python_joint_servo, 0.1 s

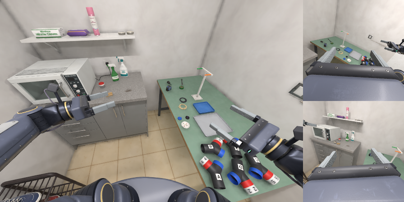R joints 25 -36 -16 131 67 68 60, 308 -248 1310, 81 58 -7, 58 -78 22, 110. L joints 23 -20 -6 120 70 76 84, 357 208 1332, 60 -80 -7, -77 -60 23, 110. Torso joints 584. Base. Camera 52 6 1605, 74 5 -67, 7 -100 0
right.servo_j([0.432, -0.627, -0.273, 2.294, 1.168, 1.194, 1.042])
right.gripper.move(0.110)
left.servo_j([0.393, -0.348, -0.108, 2.098, 1.220, 1.319, 1.473])
left.gripper.move(0.110)
torso.move(0.584)
base.move(0.000, 0.000, 0.000)

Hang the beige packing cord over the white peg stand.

right.servo_j([0.432, -0.626, -0.272, 2.294, 1.168, 1.193, 1.042])
left.servo_j([0.393, -0.347, -0.108, 2.097, 1.220, 1.319, 1.473])
base.move(0.051, 0.005, -0.005)
